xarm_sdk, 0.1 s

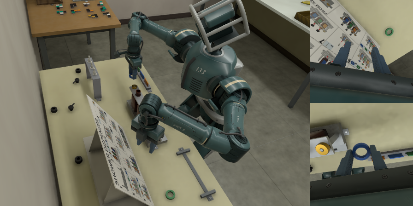R 338 -221 150, 0 0 -100, 5 -100 0, 39. L 470 292 229, 0 0 -100, -53 85 0, 47. Base. Camera 724 798 995, -34 -64 -69, -92 39 9
right.set_servo_cartesian([337.8, -220.9, 149.8, 179.9, -0.2, 3.0])
right.set_gripper_position(298)
left.set_servo_cartesian([470.2, 292.2, 229.4, -180.0, 0.3, -148.2])
left.set_gripper_position(364)
base.move(0.0, 0.0, 0.0)

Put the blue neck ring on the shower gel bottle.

right.set_servo_cartesian([344.6, -174.0, 166.9, 180.0, -0.2, 4.1])
right.set_gripper_position(255)
left.set_servo_cartesian([470.5, 292.1, 230.4, -179.9, 0.2, -148.2])
base.move(0.0, 0.1, 0.0)
